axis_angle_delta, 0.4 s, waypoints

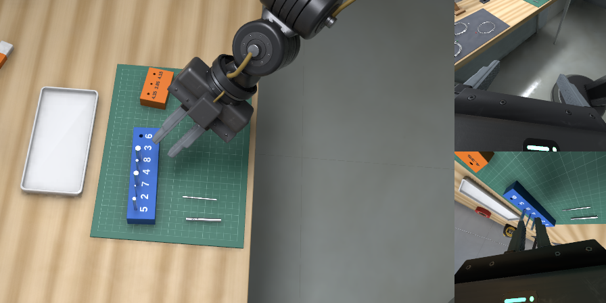R 446 -695 68, 66 -19 -73, -24 87 -43, 19. L 530 80 189, -2 -83 -56, -96 17 -21, 110. Camera 765 -274 1015, -35 -33 -88, -75 66 5

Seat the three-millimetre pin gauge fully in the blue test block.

right position: -1.1 4.0 0.6; rotation: -0.76 0.27 0.60 54.4; gripper: 2.1
left position: 0.0 0.0 0.0
